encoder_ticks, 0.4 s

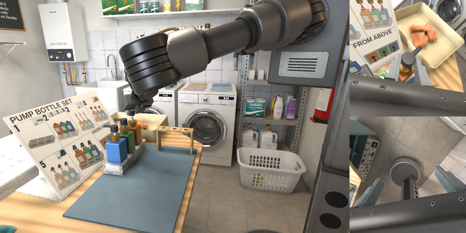R joints 135 53 -129 139 -71 16 -166, 369 -349 331, 0 0 -100, -42 -91 0, 110. L joints 63 58 -81 106 -26 -27 88, 627 295 197, 71 -32 -63, -42 -91 -2, 27. Torso joints 875. Base. Camera -2 883 453, 54 -78 -32, -82 -57 -1
3583,2657,583,3624,1240,2234,157,110,2760,2709,1128,3257,1756,1736,3044,27,875,0,0,2048

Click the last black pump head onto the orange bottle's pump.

3583,2656,583,3624,1240,2234,158,110,2742,2704,1125,3244,1780,1739,3024,15,875,0,0,2048
